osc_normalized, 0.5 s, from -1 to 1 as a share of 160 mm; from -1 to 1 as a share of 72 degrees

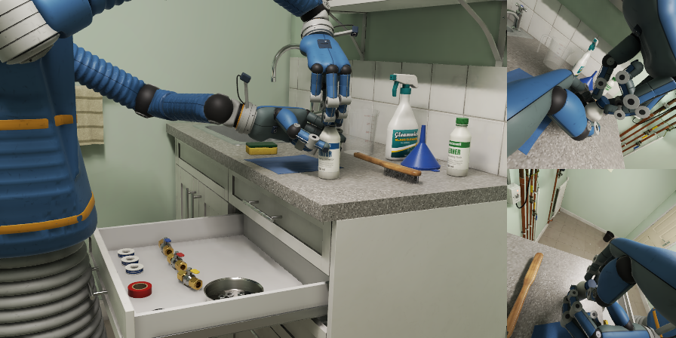R 777 -187 461, -1 -1 -100, -30 -95 1, 18, tips 19 48 197, 42 90 199, 10 94 199, -18 69 90. L 776 -183 389, 45 -81 -38, -87 -49 0, 46, tips 25 -37 197, 41 -108 200, 11 -111 200, -19 -69 90. Camera 25 -1424 631, 39 90 -21, 92 -39 2

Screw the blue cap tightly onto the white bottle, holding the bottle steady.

[0.000, 0.000, 0.000, 0.000, 0.000, 0.000, 0.93, -0.082, -0.201, 0.066, 0.016, 0.091, 0.032, 0.002, 0.103, 0.046, 0.000, 0.000, 0.000, 0.000, 0.000, 0.000, 0.000, 0.000, 0.000, 0.59, 0.000, 0.000, 0.000, 0.000, 0.000, 0.000, 0.000, 0.000, 0.000, 0.000, 0.000, 0.000]
